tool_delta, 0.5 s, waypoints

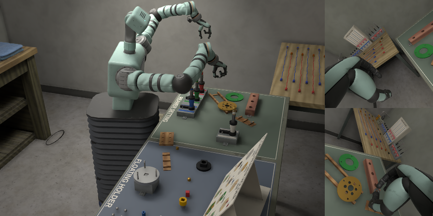R 283 843 1824, 1 100 -1, 94 0 34, 4, tips 14 26 91, 15 48 92, 5 36 60. L 240 744 2218, 0 100 0, -100 0 8, 19, tips 13 -17 105, 13 -62 105, 5 -36 62. Base. Camera 1952, -2 49 87, 100 3 0

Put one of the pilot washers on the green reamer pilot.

R603439499501501528497t500502499i500498499m500500500 L500500500500500500499t500500500i500500500m500500500 B500500500
